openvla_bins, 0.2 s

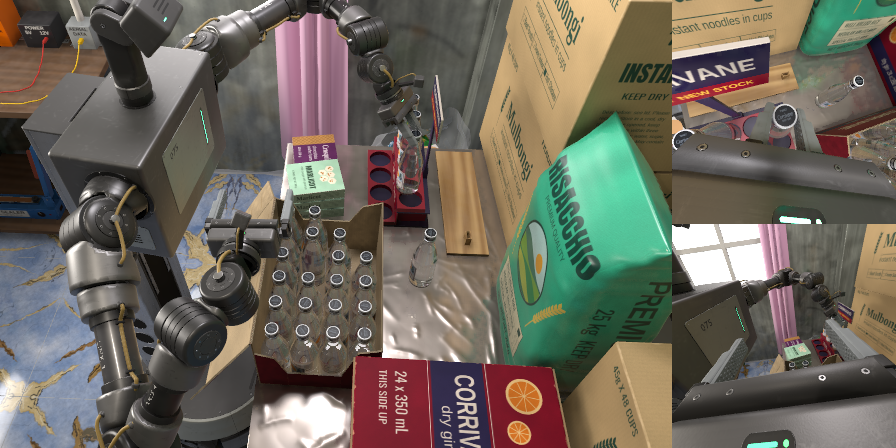R -141 -46 972, 9 -73 68, 99 0 -12, 110. L 208 -227 1442, 54 74 40, -51 66 -55, 29. Base. Camera 1279, 1 -63 -78

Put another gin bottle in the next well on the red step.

128 128 128 128 128 128 255 134 109 148 128 129 130 0 128 128 128
